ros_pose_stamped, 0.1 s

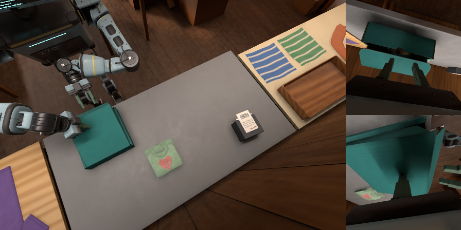R 580 -38 148, 0 35 -94, -100 0 0, 0. L 454 7 124, 85 -2 -52, 1 100 -2, 49. Base. Camera 971 198 956, -28 19 -94, 49 87 2
right_pose: {position: {x: 0.5800, y: -0.0384, z: 0.1482}, orientation: {x: -0.697, y: 0.694, z: 0.128, w: 0.125}}
right_gripper: {position: 0.0000}
left_pose: {position: {x: 0.4537, y: 0.0069, z: 0.1239}, orientation: {x: -0.001, y: 0.872, z: -0.010, w: 0.489}}
left_gripper: {position: 0.0486}
base: {forward: 0.0000, left: 0.0000, turn_left: 0.000}

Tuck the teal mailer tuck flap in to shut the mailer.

right_pose: {position: {x: 0.5801, y: -0.0382, z: 0.1479}, orientation: {x: -0.697, y: 0.694, z: 0.128, w: 0.126}}
right_gripper: {position: 0.0016}
left_pose: {position: {x: 0.4588, y: 0.0070, z: 0.1299}, orientation: {x: -0.001, y: 0.872, z: -0.010, w: 0.489}}
base: {forward: 0.0001, left: 0.0000, turn_left: 0.000}
